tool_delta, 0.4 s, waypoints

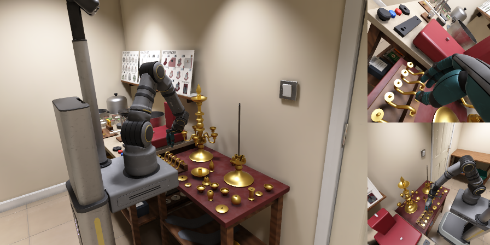R -102 541 1290, -7 100 2, -47 -5 88, 16, tips 13 25 104, 20 54 105, 5 54 106. Base. Camera 704, -2 31 95, 100 6 0

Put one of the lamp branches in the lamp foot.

R491616575499501488501t500500500i500500500m500500499
